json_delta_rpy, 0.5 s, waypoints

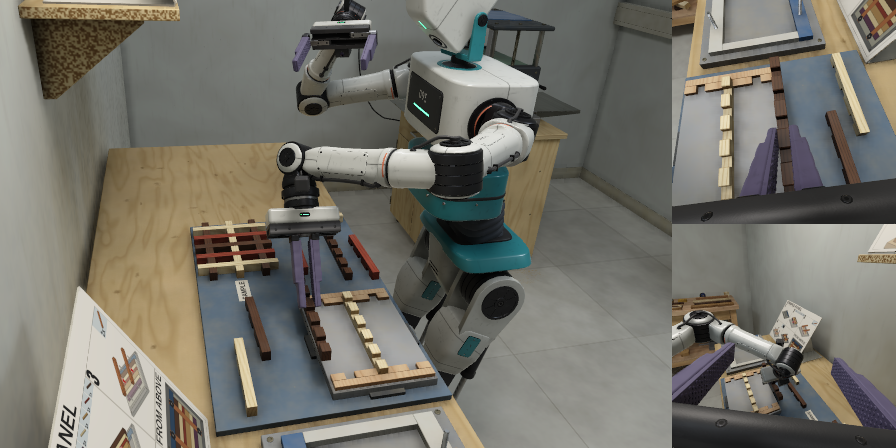R 395 86 435, 38 90 -23, 90 -42 -13, 128. L 490 418 92, 1 61 -79, 100 1 1, 15. Base. Camera 686 1284 706, -23 -86 -46, -97 23 6

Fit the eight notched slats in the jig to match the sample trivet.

{"right": {"position": {"x": 0.0, "y": -0.1, "z": 0.1}, "rotation": {"roll": 0.0, "pitch": 0.0, "yaw": -0.1}}, "left": {"position": {"x": -116.6, "y": 5.2, "z": 1.7}, "rotation": {"roll": 0.4, "pitch": 0.7, "yaw": 0.9}, "grip": 0.00}, "base": {"forward": -0.1, "left": 0.1, "turn_left": 0.0}}
